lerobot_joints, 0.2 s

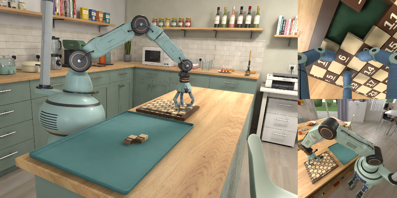R joints 51 47 81 8 46 -146, 362 -468 882, 3 -2 -100, 2 100 -2, 46, tips 0 -32 133, 27 16 133, -27 15 133. Torso joints 291. Base. Camera -940 -890 1245, 87 44 -24, 46 -89 5
{"j1.pos": 51.1, "j2.pos": 47.4, "j3.pos": 81.2, "j4.pos": 8.1, "j5.pos": 45.6, "j6.pos": -145.5, "grip.pos": 33, "thumb_x.pos": 0.0, "thumb_y.pos": -31.7, "thumb_z.pos": 132.8, "index_x.pos": 26.6, "index_y.pos": 15.5, "index_z.pos": 132.8, "middle_x.pos": -26.9, "middle_y.pos": 15.4, "middle_z.pos": 133.0, "t1.pos": 291.1, "forward.pos": 0.0, "left.pos": 0.0, "turn_left.pos": 0.0}

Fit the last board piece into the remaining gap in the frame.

{"j1.pos": 51.8, "j2.pos": 45.4, "j3.pos": 82.6, "j4.pos": 8.1, "j5.pos": 46.2, "j6.pos": -144.9, "grip.pos": 33, "thumb_x.pos": 0.0, "thumb_y.pos": -31.9, "thumb_z.pos": 133.1, "index_x.pos": 25.9, "index_y.pos": 15.3, "index_z.pos": 132.7, "middle_x.pos": -26.6, "middle_y.pos": 15.4, "middle_z.pos": 132.9, "t1.pos": 291.2, "forward.pos": 0.0, "left.pos": 0.0, "turn_left.pos": 0.0}
